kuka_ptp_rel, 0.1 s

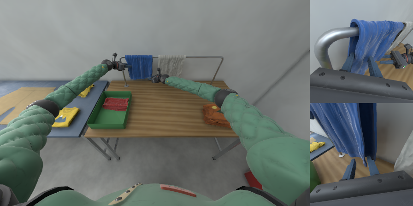R joints 68 21 -85 64 -91 8 -17, 1075 51 134, 65 68 -34, 72 -70 -1, 33. L joints 61 39 -59 71 -75 30 -43, 1085 251 260, 67 -66 -34, -70 -71 0, 40. Torso joints 770. Base. Head 0 46. Camera 148 3 730, 69 0 -73, 0 -100 0

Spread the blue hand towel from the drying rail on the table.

R: PTP_REL {A1 -0.13, A2 -0.19, A3 0.25, A4 -0.29, A5 0.57, A6 0.12, A7 -0.80}
R: GRIP(27.1)
L: PTP_REL {A1 0.03, A2 -0.22, A3 0.10, A4 -0.37, A5 0.12, A6 0.12, A7 -0.29}
